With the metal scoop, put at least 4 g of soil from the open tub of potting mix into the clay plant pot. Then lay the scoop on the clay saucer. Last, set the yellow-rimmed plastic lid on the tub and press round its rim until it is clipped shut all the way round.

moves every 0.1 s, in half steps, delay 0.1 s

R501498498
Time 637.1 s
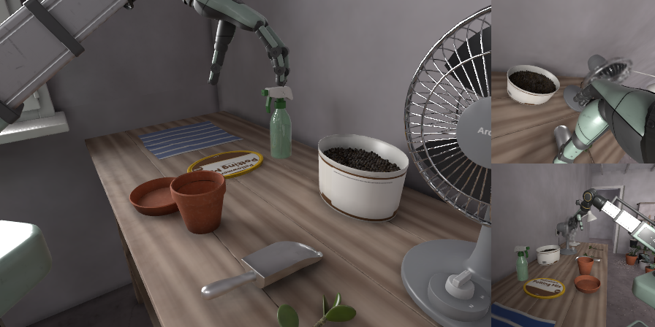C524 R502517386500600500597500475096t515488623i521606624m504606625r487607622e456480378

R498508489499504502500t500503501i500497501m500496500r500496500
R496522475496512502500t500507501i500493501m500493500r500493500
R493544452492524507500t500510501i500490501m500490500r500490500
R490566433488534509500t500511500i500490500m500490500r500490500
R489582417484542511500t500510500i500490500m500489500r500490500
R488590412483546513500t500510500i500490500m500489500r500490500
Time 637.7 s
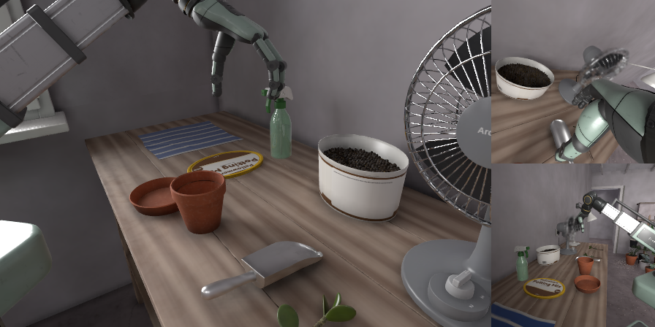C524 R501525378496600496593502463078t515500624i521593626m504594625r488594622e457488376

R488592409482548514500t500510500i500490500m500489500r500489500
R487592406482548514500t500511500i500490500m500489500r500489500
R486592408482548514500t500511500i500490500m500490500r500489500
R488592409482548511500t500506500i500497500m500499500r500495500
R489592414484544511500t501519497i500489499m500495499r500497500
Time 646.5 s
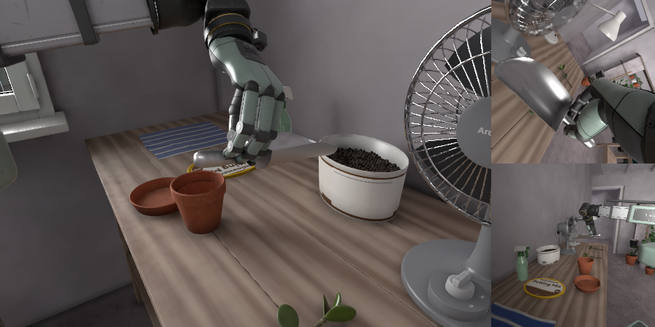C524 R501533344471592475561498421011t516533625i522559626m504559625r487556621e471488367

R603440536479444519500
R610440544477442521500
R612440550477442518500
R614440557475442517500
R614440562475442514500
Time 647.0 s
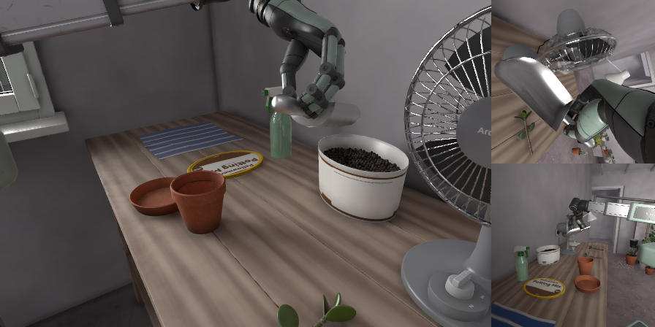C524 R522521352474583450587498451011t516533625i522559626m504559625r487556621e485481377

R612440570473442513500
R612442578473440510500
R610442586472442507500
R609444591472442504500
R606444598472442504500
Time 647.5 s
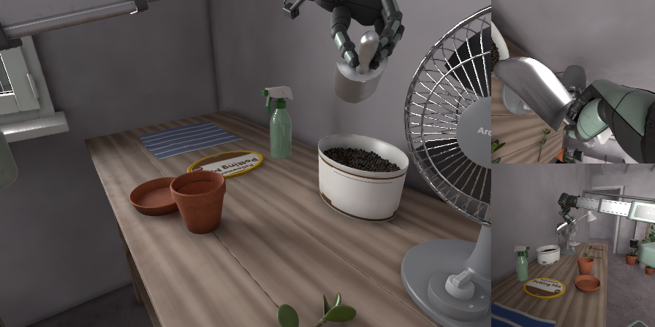C524 R545509366493570428599500490011t516533625i522559626m504559625r487556621e498475390

R601448599472442504500
R585454590475450504500
R567464571482460501500
R540478544487476500500
R520488520
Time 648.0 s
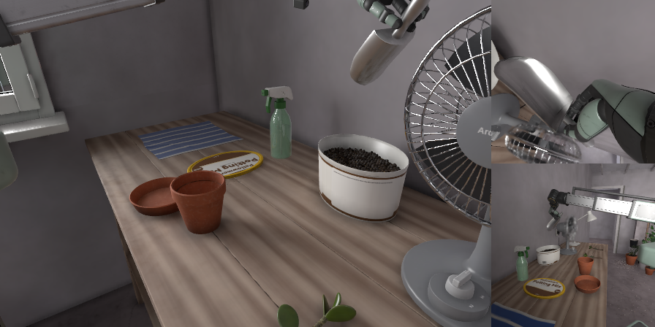C524 R565499385519555419597505526011t516533625i522559626m504559625r487556621e508470405

hold
R501496498501498498500
hold
Ri498488496r501497499
hold
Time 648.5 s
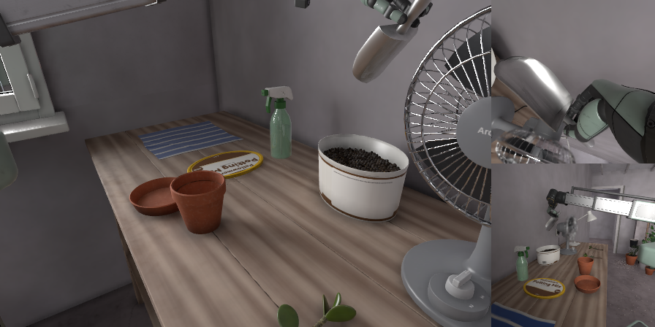C524 R566498386521554419596504528011t516533625i522559626m504559625r487556621e508470406

hold
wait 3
R498502496
R498510496
R500524497e500524500
R500538497e500538500
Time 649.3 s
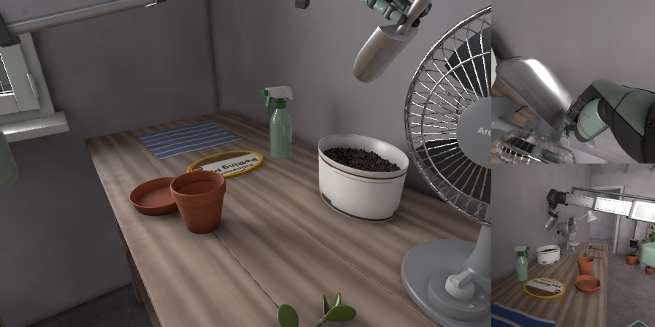C524 R566499386521555419596504528011t515533625i520559626m504559625r488556621e507471405

R500546497e500546500
R500542497e501544498
R500544497e500546500
R500546497e503550500
R500544497e500546500
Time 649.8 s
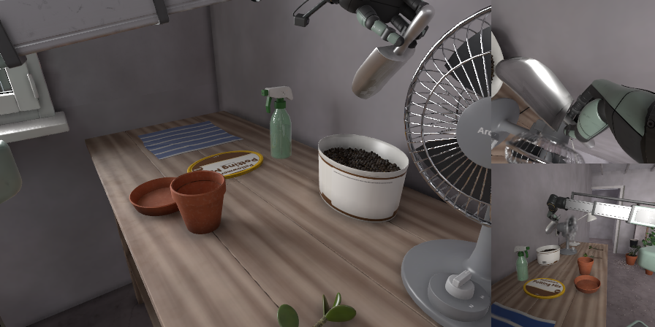C524 R566507386521555419596504528011t515533625i520559626m504559625r488556621e507479405

R500542497e500544500
R500542497e503544500
Re500530500
R500522497e502526501
R500520497502500501500e502524501
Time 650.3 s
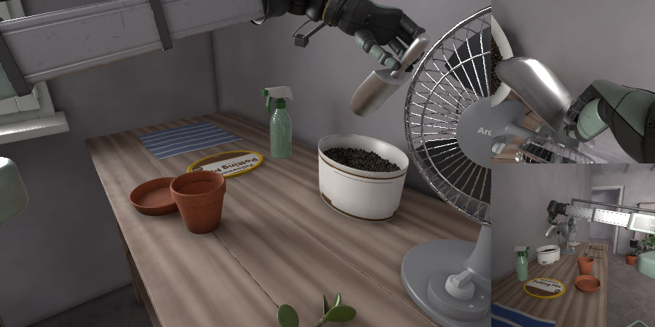C524 R566516386521554419596504528011t515533625i520559626m504559625r488556621e507488405

R500534497t498518494m501496499r500498499e502538501
R501548498e503550500
R502556497e502558501
R501560498e502562501
R500560497e500562500
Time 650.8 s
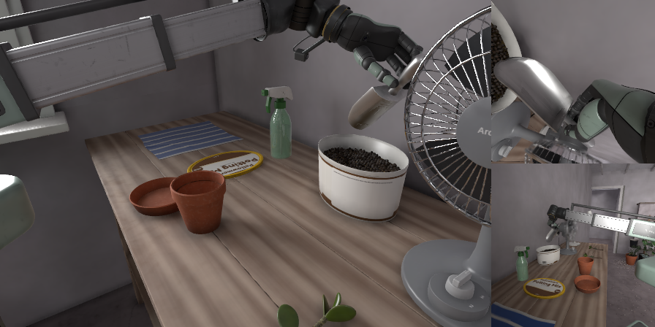C524 R566524386521555419596504528011t515533625i520559626m505559626r488556621e508495405

R500556497e500558500
R500546497e500550500
R500532497e500536500
R500516497
hold
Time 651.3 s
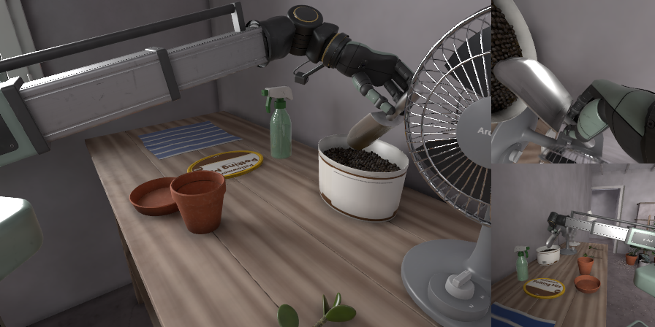C524 R566535386521555419596505528011t515533625i520559626m505559626r488556621e508506405

R500498497500500500500
hold
hold
R501512498
R501524498
R500542500503500500500
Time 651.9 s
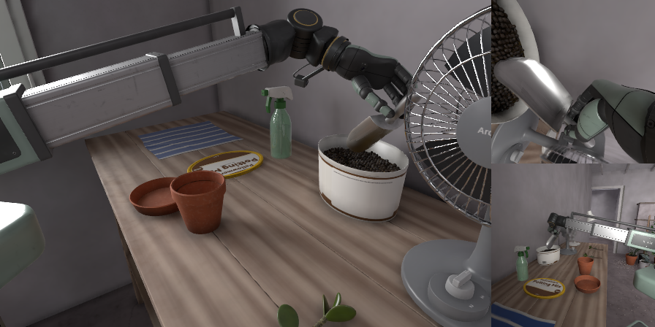C524 R566537386521555419596505528011t515533625i520559626m505559626r488556621e508509405

R499554502506500502500
R498558503510500503500
R498554506515500503500
R497546510518500503500
R497538518518500503500
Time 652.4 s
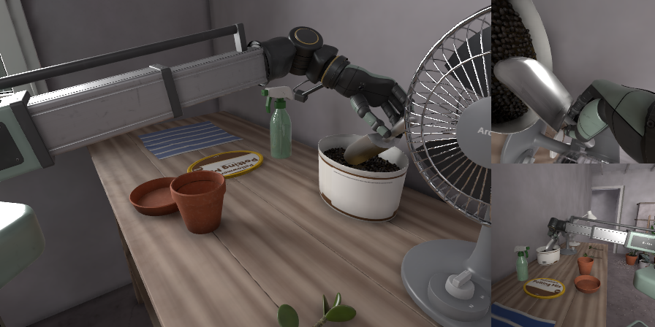C524 R566546387520558421596504528011t514533625i520559626m505559626r488557621e508515405

R496526522518500503500
R495518526516500502500
R494512528513500502500t501518494i501488495m500496498r500498499
R493512530513500502500
R493510530513500502500
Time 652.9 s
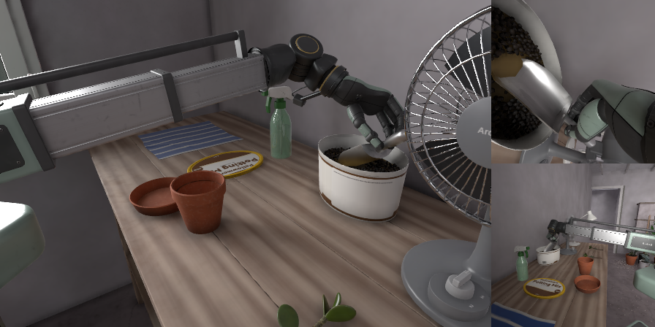C524 R565553392519568429596503528011t514533625i521559626m504559626r487557621e508517406

R494510528512500501500
R494508528510500503500
R495508526509500502500
R495506524509500502500
R496504519
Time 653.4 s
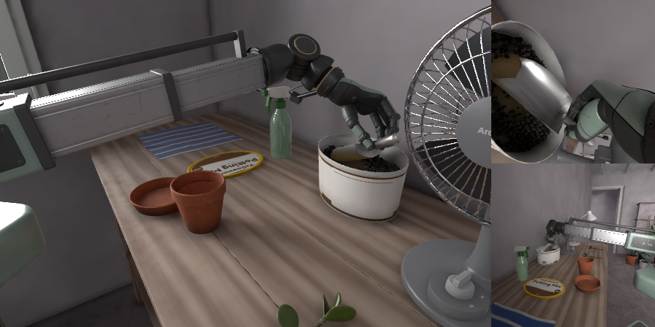C524 R564555398518572433596502528011t514533625i522559625m504559625r487557621e507517409

R498502513504500501500
hold
hold
Rt503519494i499489496r501498499
hold
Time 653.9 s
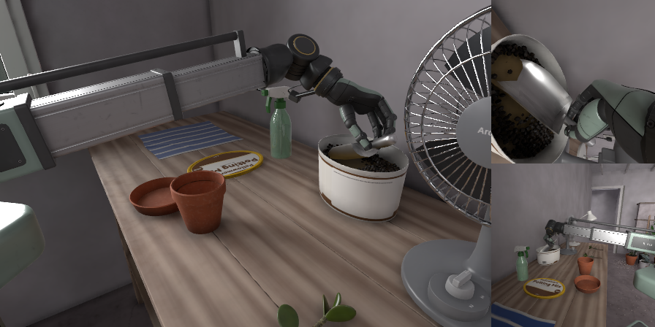C524 R563556400518574435596502528011t514533625i522558625m504559625r487557621e507517410

hold
hold
R498498499502500501500
R501498496506500502500
R502500491510500503500
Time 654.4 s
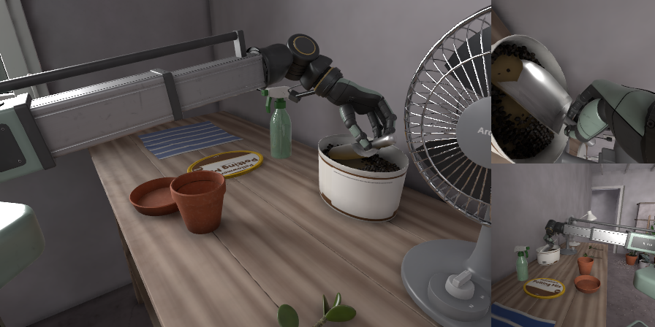C524 R563556400518574435596502528011t514533625i522559625m504560625r488558621e507517410

R501500488513500502500t504519494r500499500
R502500487515500503500
R501498486516500502500
R503498485518500503500
R502498484518500503500
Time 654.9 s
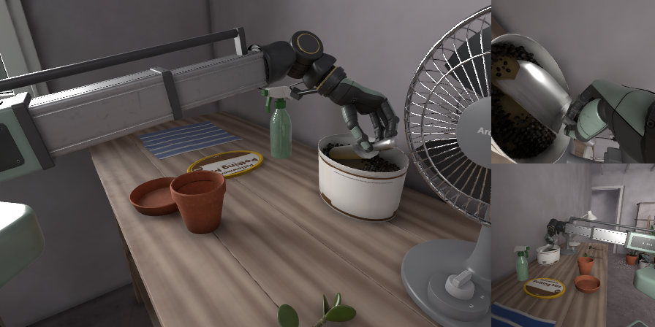C524 R563556399516579441596501528011t515533625i522559625m504560625r488558621e508516405

R502500484518500503500
R503500482518500503500
R503500482519500504500
R503498482520500503500
R503496482522500504500
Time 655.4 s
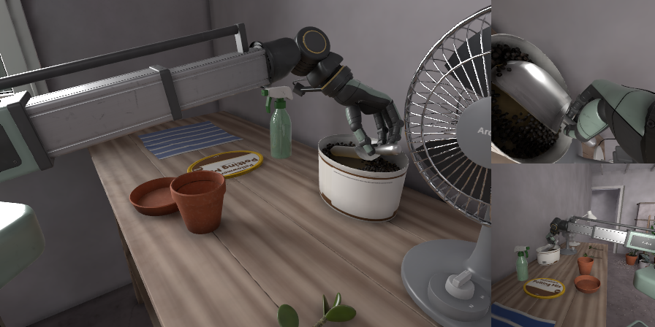C524 R564557396514586451596500528011t515533625i522559625m504560625r488558621e509514399

R504494478524500505500
R504490478526500505500
R503486475526500505500
R505484474528500506500
R505486474529500504500
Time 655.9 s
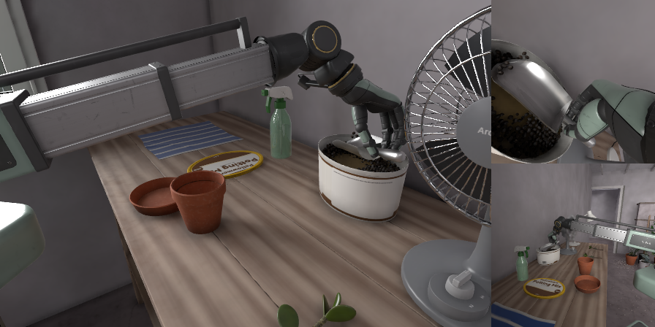C524 R564556393512593466596498528011t516533625i522559625m504560625r488557621e510512389

R505488474531500505500
R503490475534500505500
R503488475534500508500
R504488478532500507500
R503490482528500506500
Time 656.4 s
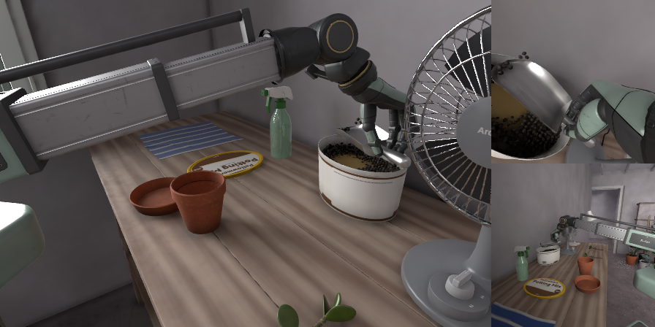C524 R565555389508599486596496528011t516533625i522559625m504560625r488557621e512509377

R502492487522500504500
hold
R501496496509500502500
hold
hold
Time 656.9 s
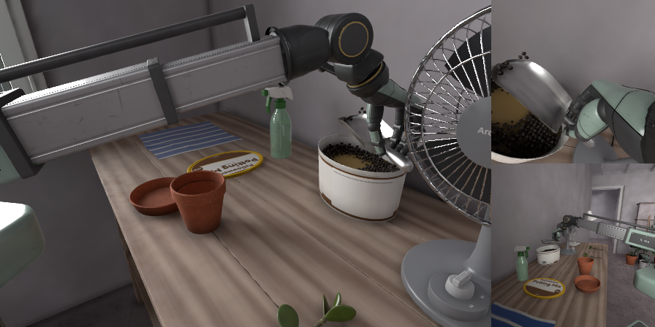C524 R565553387505600500596495527011t516533625i522559625m504560625r488557621e514508369

hold
hold
hold
R500486493490500497500
R503474490478500493500
R504454488460500490500t504519493m500495498
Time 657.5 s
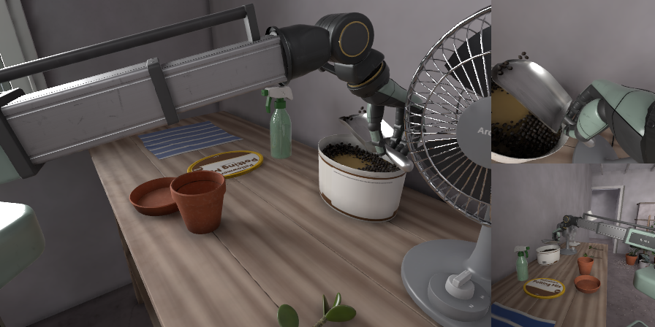C524 R566553387506600499596495527011t516533625i522559625m504560625r488557621e514508369

R506442489447500488500
R505434494439498485500
R504432498435498484500
R502434504435498484500
R501440506435498484500t502518494i498487495
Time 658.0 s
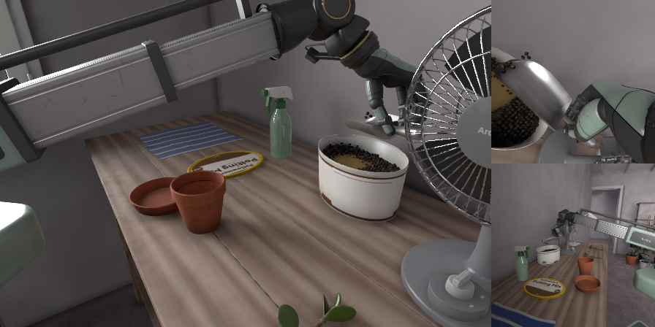C524 R567540384516590458595497530011t517534625i522560626m504559625r488557621e511499385

R503450500435498484500
R504462491433498483500
R506476482432500485500
R506492475436500485500
R505520476450500488500
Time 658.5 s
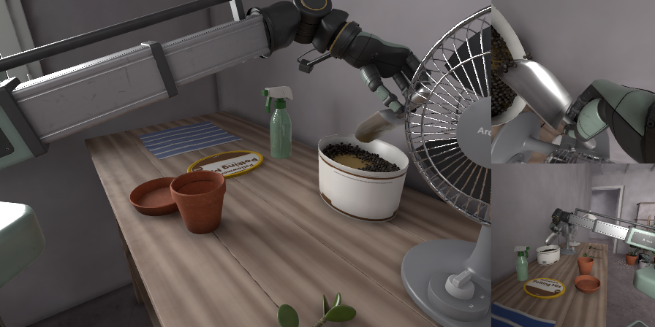C524 R568532382524563426595500531011t517534625i520560626m504559625r488557621e508501396

R503544485466500492500
R501558496
R498558506497500500500
R496552512506500502500
R494544515510500503500t501518494i500487495
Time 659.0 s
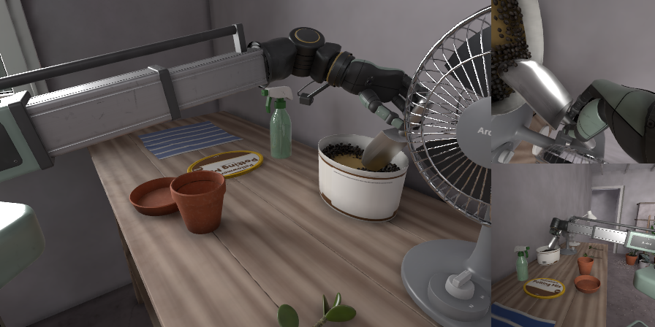C524 R569540380526547416595502531011t517534625i520560626m504559625r488557621e508514401

R493532520510500503500
R493520522512500501500
R493512527510500503500
R494510528510500503500
R493508530510500503500
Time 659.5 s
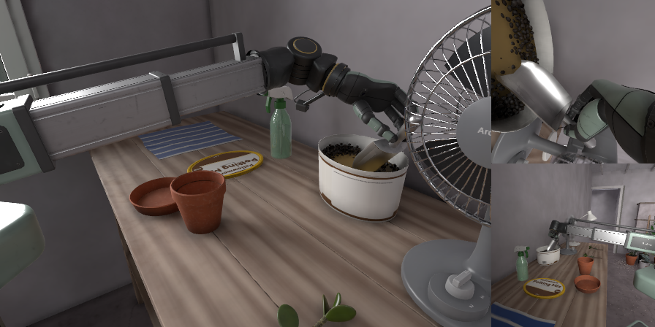C524 R567546385525553419595502531011t516533625i521559625m504559625r488557621e507518403

R493506530510500503500
R490506530509500502500
R491504528509500502500
R491506528509500502500
R493506530509500502500
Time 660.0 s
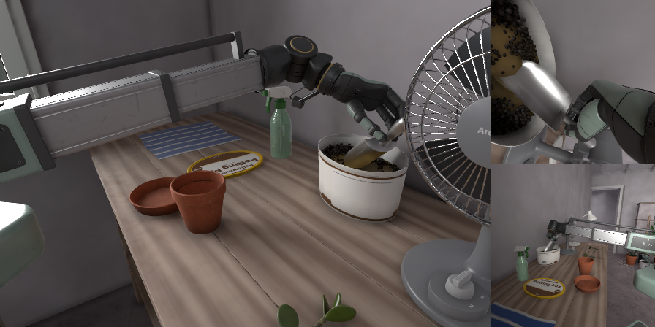C524 R565548392525559423595501531011t515533625i521559625m504559625r488557621e506518407

R493506530509500502500
R493504530508500503500
R494504525506500502500
R495502521506500502500
hold
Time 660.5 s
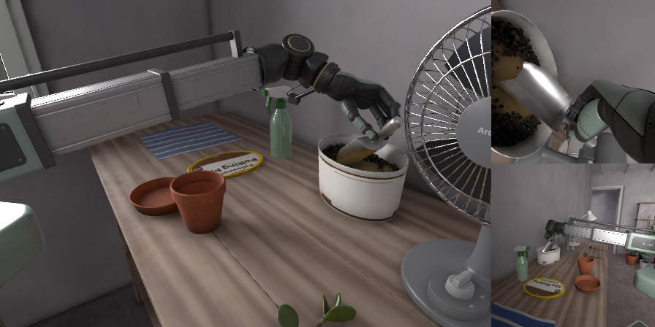C524 R564550397524562425595501531011t515533625i521559625m504559625r488558621e505517411

hold
hold
hold
hold
hold
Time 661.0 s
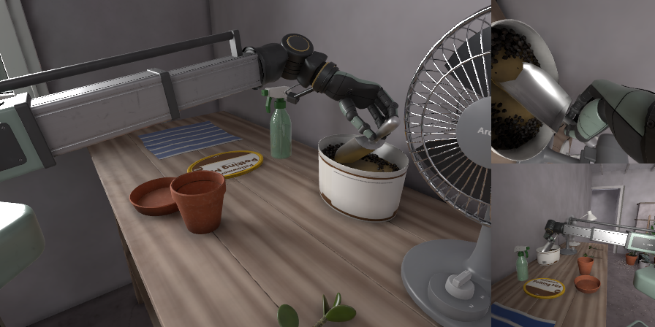C524 R564550398524563426595501531011t515533625i521559625m504559625r488558621e505517412

hold
hold
hold
hold
hold
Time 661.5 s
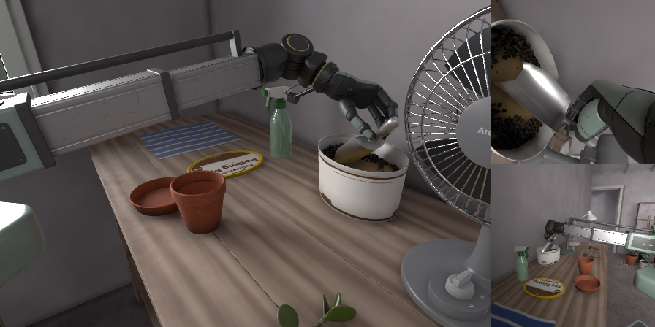C524 R564550398524563426595501531011t515533625i521559625m504559625r488558621e505517412

hold
hold
R499500502
R499500504503500500500
R497502510506498502500
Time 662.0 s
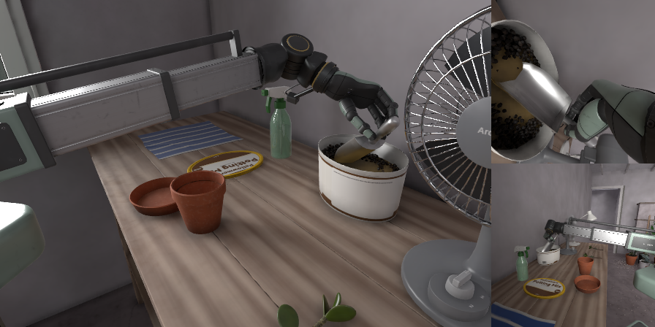C524 R564550398524563426595501531011t515533625i521559625m504559625r488558621e505517412

R498502513509498502500
R497504515509498502500
R495504516509498502500
R497504515508498503500
R498502513
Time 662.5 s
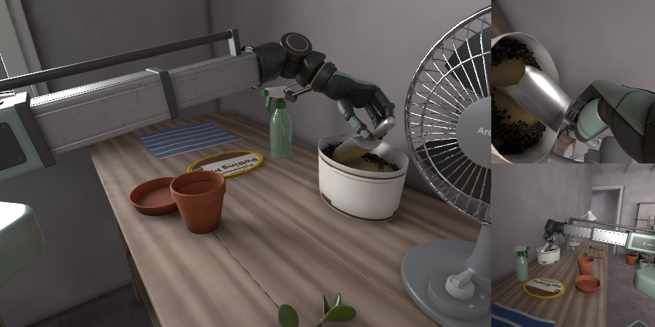C524 R563551401524567429595500532011t515533625i521559625m504559625r488558621e505517412

Rt504519493i500488496r499500500
R499500504504500501500
hold
hold
hold
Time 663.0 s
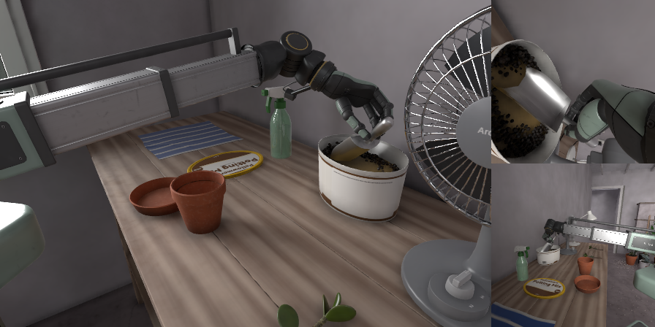C524 R563551402524568431595500533011t515533625i521559626m504559625r487558622e505516413

R500500500500500500500
hold
hold
hold
hold
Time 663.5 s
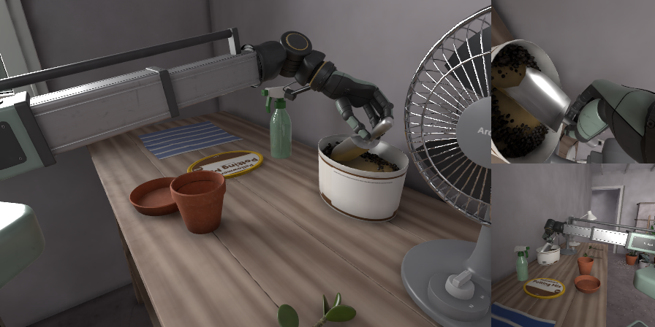C524 R563551402524568431595500532011t515533625i521559626m504559625r487559622e504516413

hold
hold
hold
hold
hold
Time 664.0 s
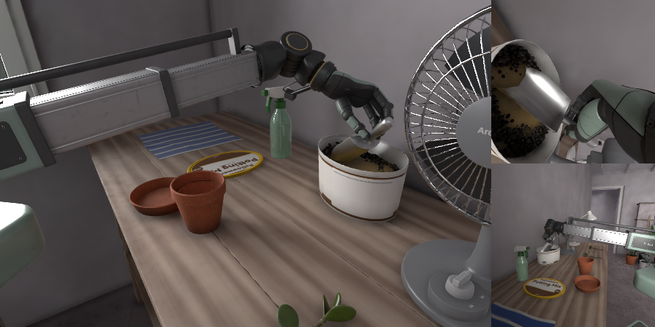C524 R563551402524568431595500532011t515533625i521559626m504559625r487559622e504516413

hold
hold
hold
hold
hold
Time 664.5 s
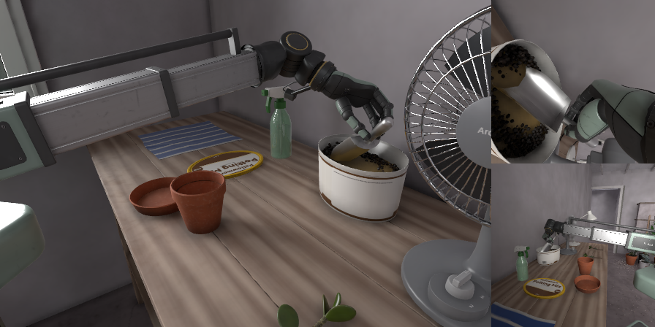C524 R563551402524568431595500532011t515533625i521559626m504559625r487559622e504516413

hold
hold
hold
hold
hold
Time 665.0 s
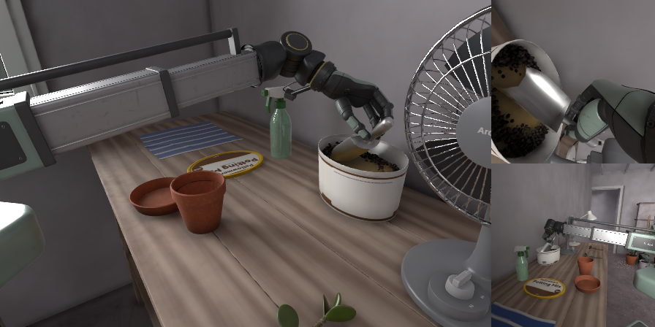C524 R563551402524568431595500532011t515533625i521559626m504559625r487559622e504516413

hold
hold
hold
hold
hold
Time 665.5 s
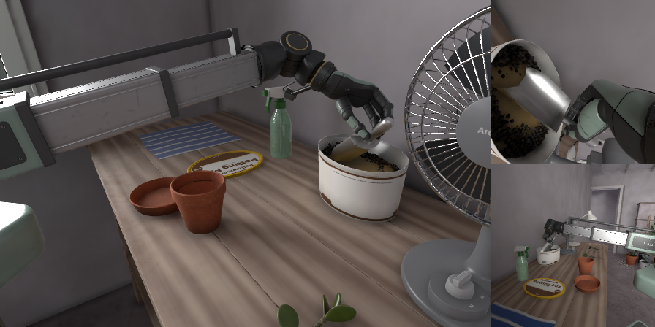C524 R563551402524568431595500532011t515533625i521559626m504559625r487559622e504516413

hold
hold
hold
hold
Rt505519493r501498500
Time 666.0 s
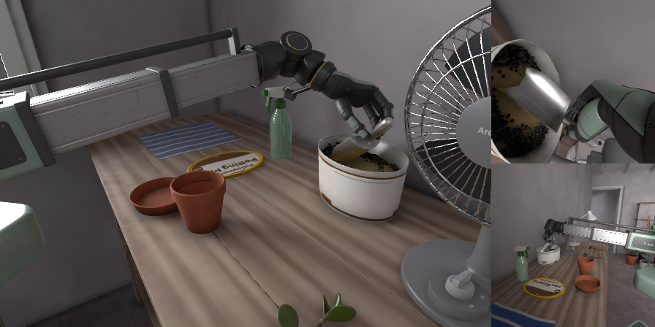C524 R563551402524568431595500532011t515533625i521559626m504559625r487559622e504516413

hold
hold
hold
hold
hold
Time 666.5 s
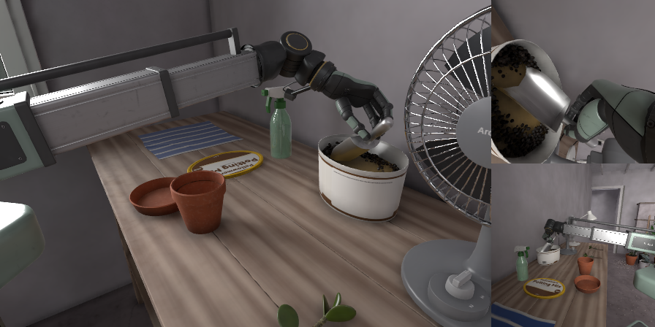C524 R563551402524568431595500532011t516533624i521559626m504559625r487558622e504516413

hold
hold
hold
hold
hold
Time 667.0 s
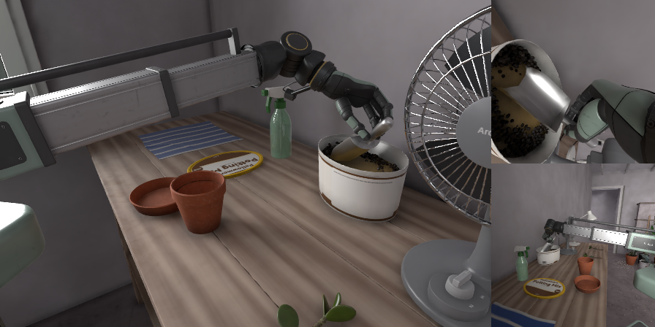C524 R563551402524568431595500533011t516533624i521559626m504559625r487558622e504516413

hold
hold
hold
hold
hold
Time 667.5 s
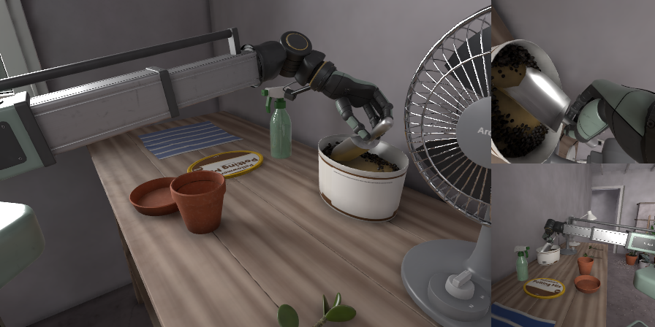C524 R563551402524568431595500533011t516533624i521559626m504559625r487558622e504516413

hold
hold
hold
hold
Rt503518494i499488495
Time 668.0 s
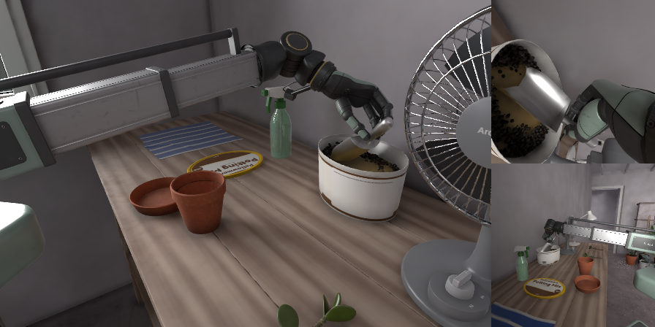C524 R563551402524568431595500533011t516533624i521559626m504559625r487558622e504516413

hold
hold
hold
R501500498503500500500
R500500497506498499500
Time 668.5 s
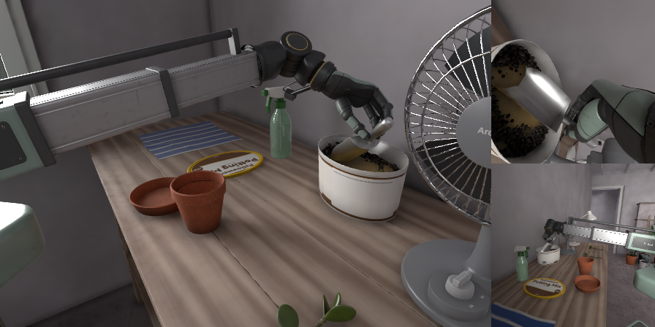C524 R563551402524568431595500532011t516533625i521559625m504559625r487558622e504516413

R502502494510498500500
R502502491513496500500
R501504488514496501500
R501504488516496502500
R501504488516496502500
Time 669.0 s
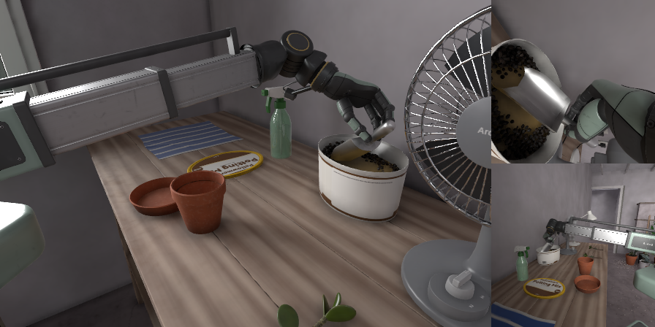C524 R563552401525573437594498534011t516533625i521559625m504559625r487558622e504516408

R501502488517498500500
R501502488517498500500
R501502488516500502500
R501504488515500503500
R503504490516500505500
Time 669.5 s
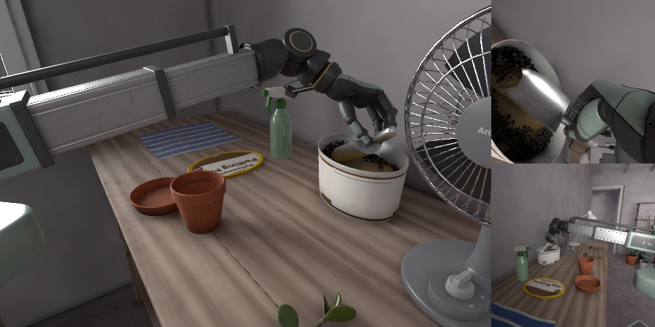C524 R563553399525579444594495535011t516533625i521559625m504559625r487558622e504515404

R503504490518500503500
R501502488518500503500
R501502488518500503500m500497499r500497499
R501502488516500505500
R502504487516500505500
